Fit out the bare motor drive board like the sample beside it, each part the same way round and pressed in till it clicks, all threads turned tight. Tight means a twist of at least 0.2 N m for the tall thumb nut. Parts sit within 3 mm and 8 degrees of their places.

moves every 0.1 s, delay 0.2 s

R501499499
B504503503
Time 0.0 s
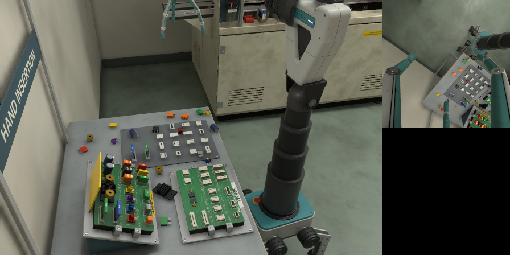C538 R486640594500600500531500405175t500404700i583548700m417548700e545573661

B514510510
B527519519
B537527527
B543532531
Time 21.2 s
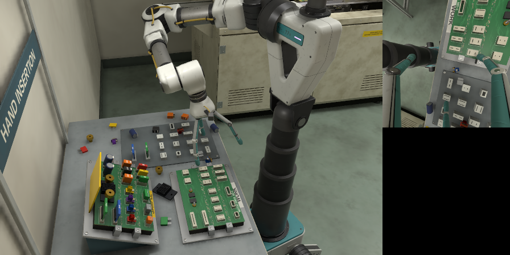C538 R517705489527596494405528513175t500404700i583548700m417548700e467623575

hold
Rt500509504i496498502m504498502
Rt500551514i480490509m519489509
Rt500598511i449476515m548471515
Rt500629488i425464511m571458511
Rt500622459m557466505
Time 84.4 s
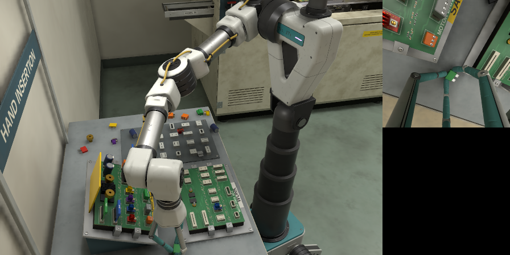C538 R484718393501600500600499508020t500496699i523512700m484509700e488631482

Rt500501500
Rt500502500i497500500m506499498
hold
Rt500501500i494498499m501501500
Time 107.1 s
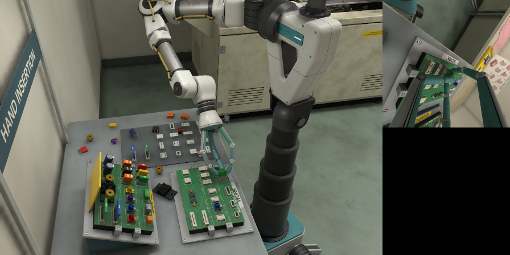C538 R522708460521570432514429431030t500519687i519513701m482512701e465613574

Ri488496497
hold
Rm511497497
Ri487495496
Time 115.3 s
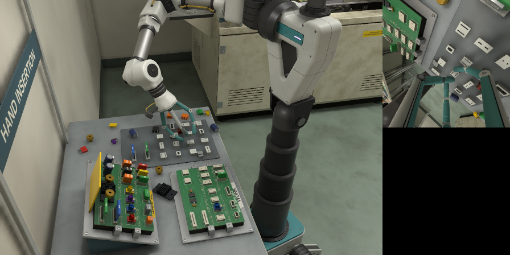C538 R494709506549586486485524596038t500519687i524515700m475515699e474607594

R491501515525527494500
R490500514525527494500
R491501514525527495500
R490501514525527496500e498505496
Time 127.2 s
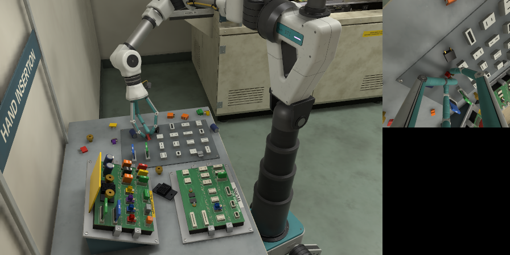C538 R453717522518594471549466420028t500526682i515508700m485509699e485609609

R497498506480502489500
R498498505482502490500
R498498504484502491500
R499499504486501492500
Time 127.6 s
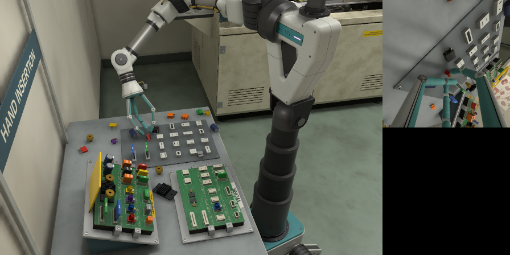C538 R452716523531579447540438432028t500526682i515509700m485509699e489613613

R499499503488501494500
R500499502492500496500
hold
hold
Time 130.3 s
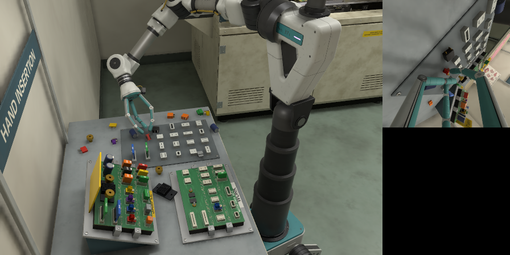C538 R452715524538564434532424444027t500524684i515509700m485509699e488619611

R503508495
hold
hold
R502500499
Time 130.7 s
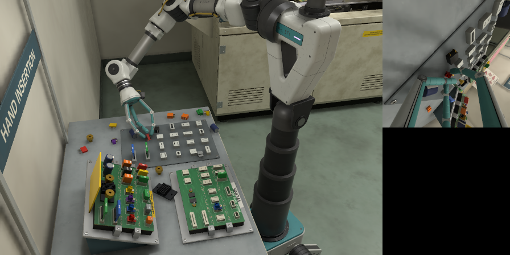C538 R453720522542564436535423446027t500524684i515509700m485509699e486621608

hold
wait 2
Ri497498501m503499501
hold
hold
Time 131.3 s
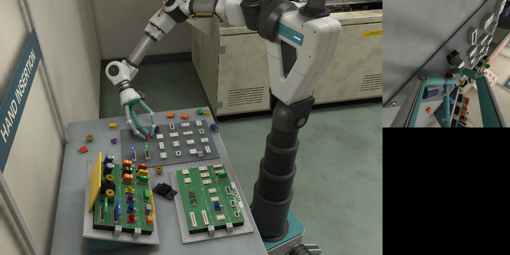C538 R453720521542564436535423446027t500524684i515509700m485509700e486621607

Ri496497499m504498500
Ri495497499m504497500
Ri495497499m504497499
Ri495498499m505497499
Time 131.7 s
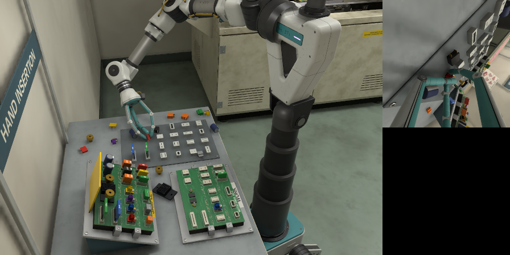C538 R453720521542564436535423446021t500524684i511506700m488507701e486621607

Ri494498499m506497498
Rm507497498
Ri493499498m507497498
Ri492499497m508498498
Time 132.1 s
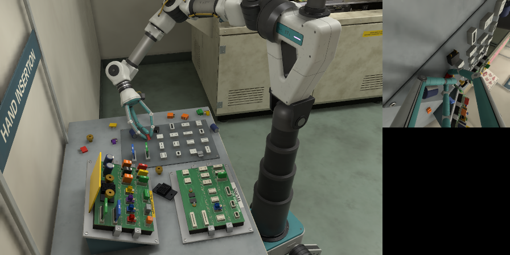C538 R453720521542564436535423446019t500524684i510505701m489506701e486621607

hold
hold
R501495500
R502491500e500495501
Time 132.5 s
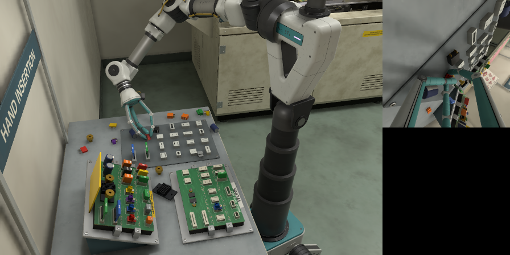C538 R453720521542564436535423446018t500524684i510505700m490506701e486621607

R501487500
R502487499
R501490499
R502494500
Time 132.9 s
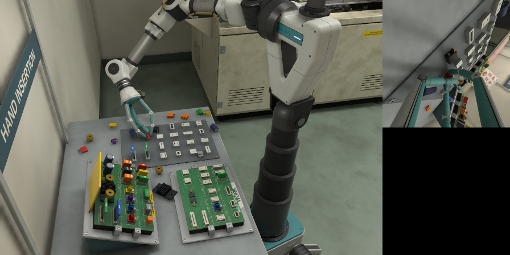C538 R453718522542564436535423446018t500524684i510505700m490505701e486620608

hold
hold
hold
hold
hold
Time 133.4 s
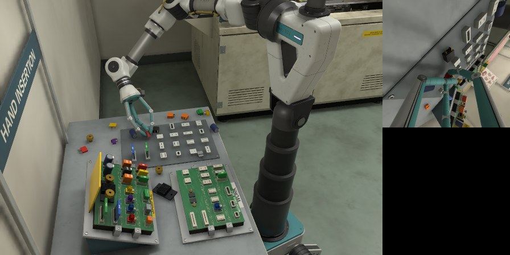C538 R453716522542564436535423446018t500524684i510505700m490505701e486619609

hold
R500485499501500502500
R497473498504500504500
R491471498511499511500
R486479497517499517500
R481487496522498521500
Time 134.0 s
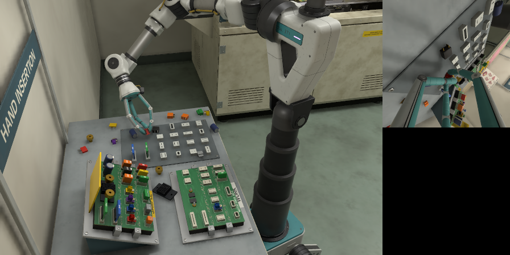C538 R452712521540567437537425445018t500524684i510505700m490505701e487617610

R478491495524498523500
R477492495525498524500
R477493495525497524500
R477494495526497524500e480479479
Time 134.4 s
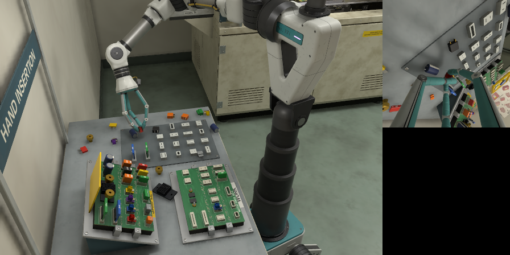C538 R446710522527584453550446433018t500524684i510505700m490505701e487611611

R477494495526497524500e477478474
R476495495526497524500
R477495495527497524500
R477496495527497523500
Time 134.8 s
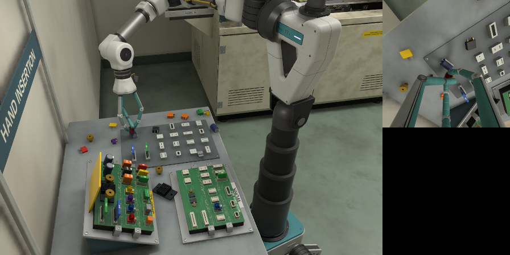C538 R436709522501598482563486424018t500524684i510505700m490505701e482604605

R477497495528498523500
R476498494528498523500e469485440
R477498494528498523500
R476498495528497522500
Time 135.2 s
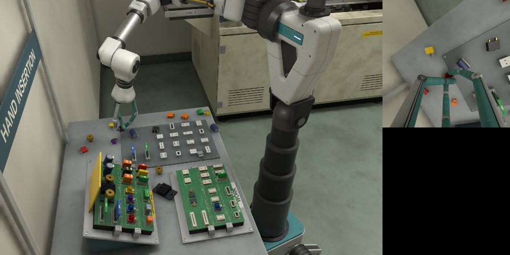C538 R428708522479597507565519427018t500524684i510505700m490505701e473599592

R477499495528497521500e478511436
R478500496527498521500
R479502495526498520500
R482509496523499517500
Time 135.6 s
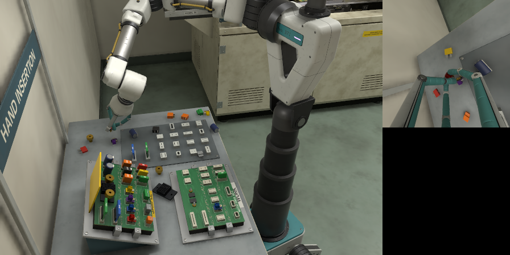C538 R417707523453581537557559442018t500524684i510505700m490505701e464596570

R485516496519499514500
R491523498512499509500
R496526499507499505500
R500521500
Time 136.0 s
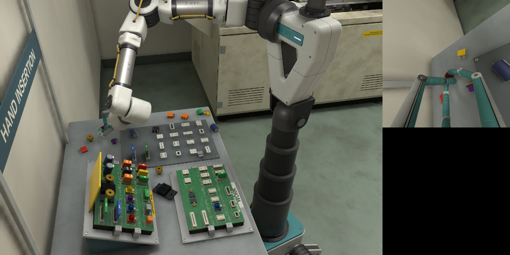C538 R410710523440559553544580460018t500524684i510505700m490505701e460604551

R501513500501500501500
hold
R501501500
hold
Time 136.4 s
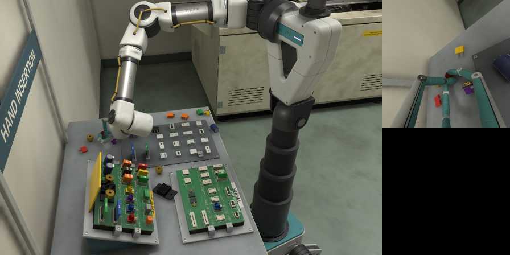C538 R409716523438556555542583464018t500524684i510505700m490505701e460610544

hold
hold
hold
Ri503502500m497502500
Ri503502499m497502499
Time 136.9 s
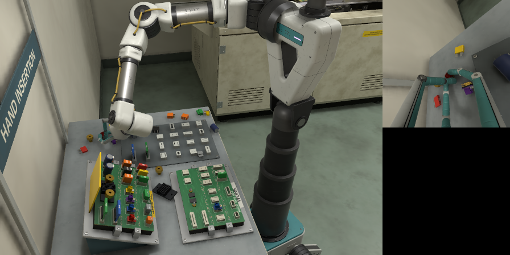C538 R409716523438556555542583463018t500524684i510505700m490505701e460611544

hold
Ri503502500m497502500
hold
Rm498501500
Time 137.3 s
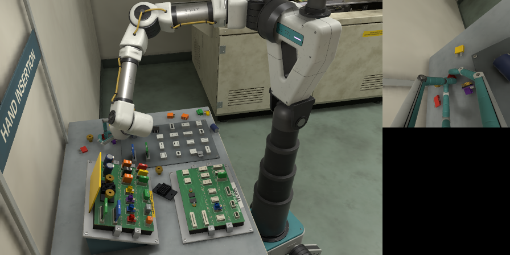C538 R409716523438556555542583463023t500524684i512507699m487507700e460611544

Ri501501500
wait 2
R506487495501498498500
R510477491504496496500
R510476491509491490500
R508483494514487485500
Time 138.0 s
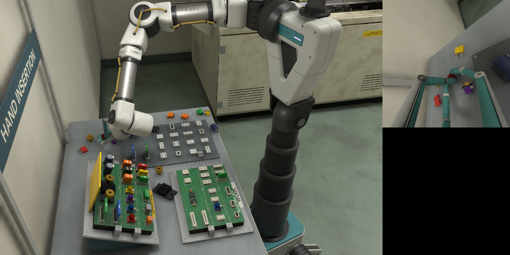C538 R410715522438556555543583464026t500524684i515509700m485508700e460611544

R504492497517483481500e500494504
R503496498519480479500e500496505
R502497499519479478500e500496506
R502498499520479478500e500498506
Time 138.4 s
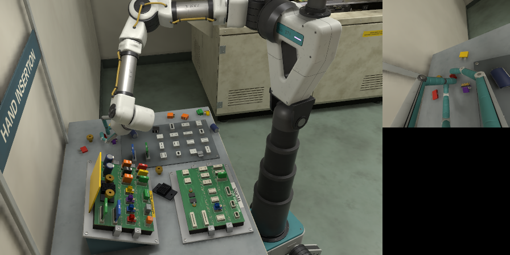C538 R412710520439558554560578484026t500524684i515509700m485508700e460605544

R502497498520479478500e500500508
R502498498519478478500
R502498499519478478500e500497508
R502497499519477478500e501502510
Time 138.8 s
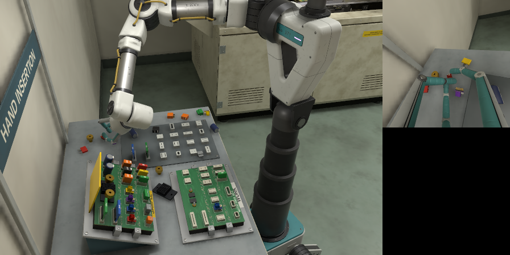C538 R412710520441561553577562516026t500524684i515509700m485508700e460605546

R502498498519477478500
R502498498519477478500
R502498499518477478500
R502498499518477478500e500499508
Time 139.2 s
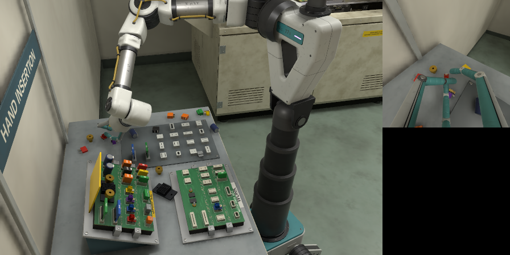C538 R413710519443564552581535546026t500524684i515509700m485508700e460604548

R501497499518476479500
R502498499518476479500
R501497499518476479500e500496507
R502497498517476479500e501503510
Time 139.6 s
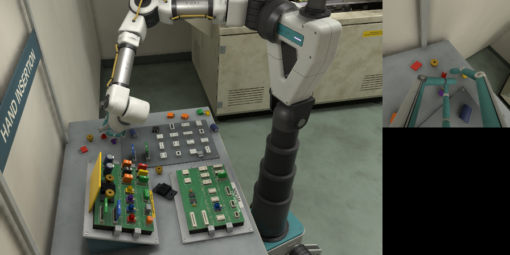C538 R413710519445567551571505570026t500524684i515509700m485508700e460603550

R502497498517475479500
R502498499517475479500
R502498499517475479500
R502498498516475480500
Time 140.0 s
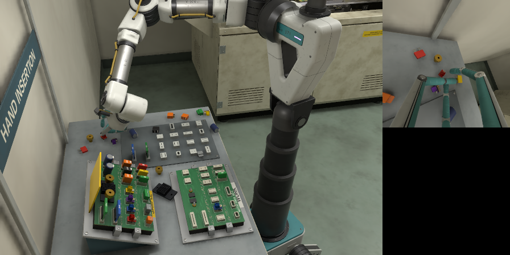C538 R413710519447569549547476585026t500524684i515509700m485508700e460603552

R502498498516474480500
R502497498516474480500e501503508
R502498499515475481500
R502498499514476481500
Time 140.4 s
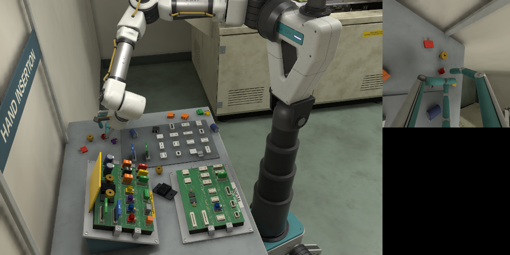C538 R414710518450572548515452587026t500524684i515509700m485508700e460600551

R501498499513477483500
R502497498513478484500
R502498499512479485500e500499504
R501498499511481486500e501505507
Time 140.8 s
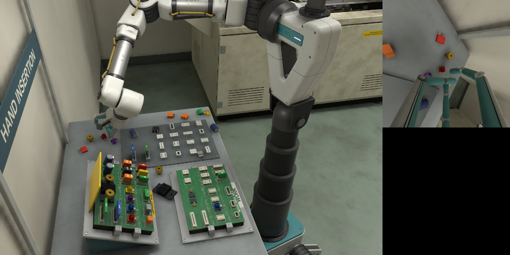C538 R414710518452574546481440578026t500524684i515509700m485508700e461600554

R501498499510483487500
R501499500509484488500
R500504501507487491500
R499510502505491494500
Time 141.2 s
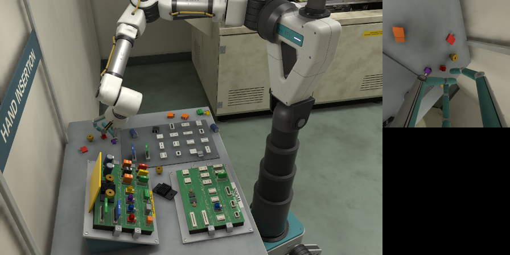C538 R414710518454576546457436563026t500524684i515509700m485508700e461601555

R499510502503495496500
hold
hold
R501499500
